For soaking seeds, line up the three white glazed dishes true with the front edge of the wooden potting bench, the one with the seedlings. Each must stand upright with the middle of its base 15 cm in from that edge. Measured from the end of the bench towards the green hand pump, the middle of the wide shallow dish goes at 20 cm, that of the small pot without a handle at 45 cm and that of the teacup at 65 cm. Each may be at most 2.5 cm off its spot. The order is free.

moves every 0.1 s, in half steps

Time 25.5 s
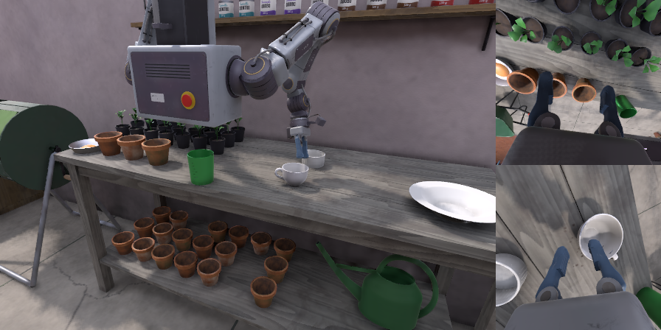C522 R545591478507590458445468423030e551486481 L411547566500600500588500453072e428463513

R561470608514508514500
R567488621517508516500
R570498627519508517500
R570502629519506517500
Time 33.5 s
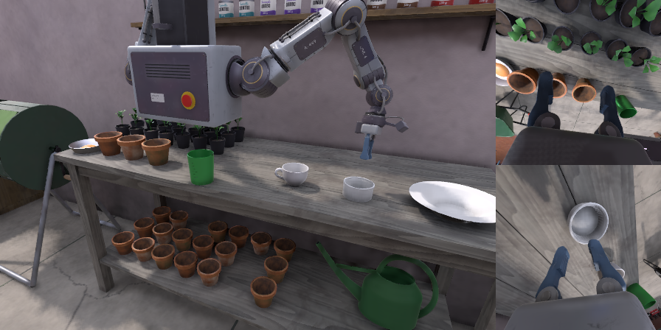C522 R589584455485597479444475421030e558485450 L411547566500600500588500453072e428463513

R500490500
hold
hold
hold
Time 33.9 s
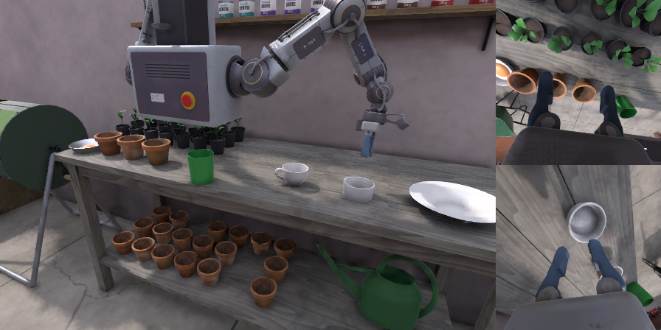C522 R589583455485597479444474422030e557485451 L411547566500600500588500453072e428463513

hold
hold
hold
hold
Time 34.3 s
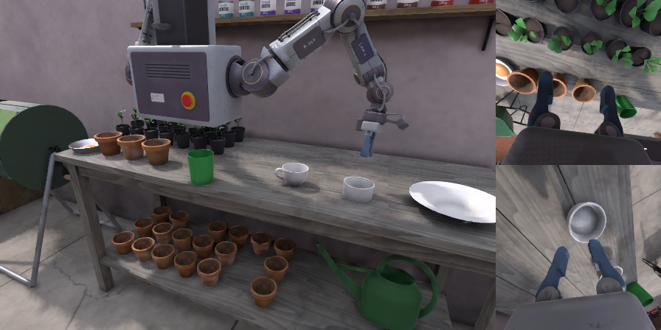C522 R589583455485597479444474422030e558485451 L411547566500600500588500453072e428463513

hold
hold
hold
hold
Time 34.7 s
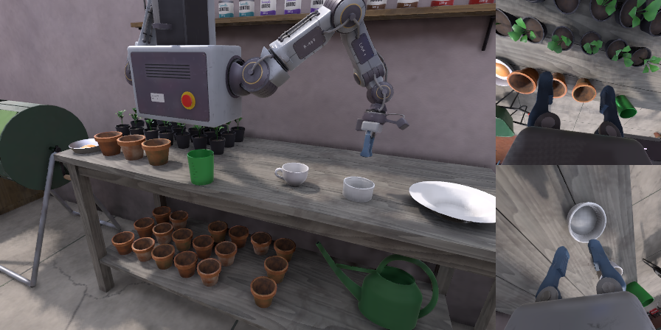C522 R589583455485597479444474422030e558485451 L411547566500600500588500453072e428463513

done
